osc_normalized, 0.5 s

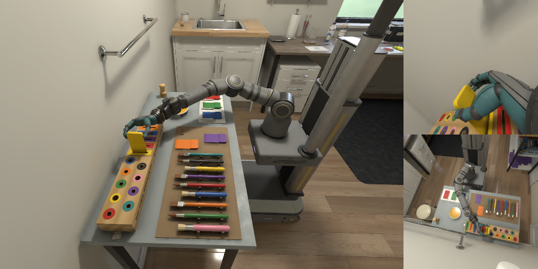R 686 295 129, 1 99 -10, 100 -1 1, 51, tips 13 7 105, 20 71 105, 5 71 105. Base. Camera 444 789 577, 1 -75 -66, -100 -2 1

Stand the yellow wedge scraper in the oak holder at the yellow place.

[0.000, 0.002, -0.232, 0.000, 0.000, 0.000, 0.09, 0.000, 0.000, 0.000, 0.000, 0.000, 0.000, 0.000, 0.000, 0.000, 0.000, 0.000, 0.000]
